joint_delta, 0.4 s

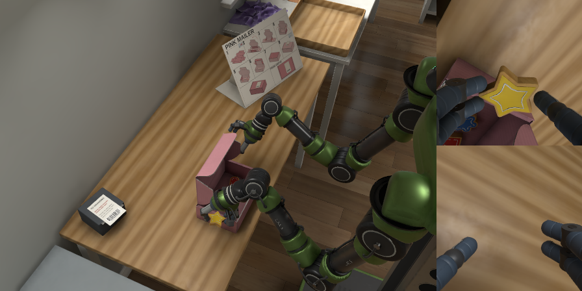R joints 5 17 107 32 -105 56, 653 -211 869, 66 -6 -75, 37 -84 40, 64, tips 0 -41 145, 12 40 147, -12 40 147. L joints -15 10 125 -31 -91 -143, 552 162 905, 23 -1 -97, 82 54 19, 48, tips 0 34 146, 12 -30 146, -12 -33 146. Torso joints 516. Base. Camera 219 888 2156, 28 -61 -75, -91 -42 0

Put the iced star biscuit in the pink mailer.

R520608354601506807501t500500500i500500500m500500500 L393483528455479508485t500494499i500505499m500505499 B500500500
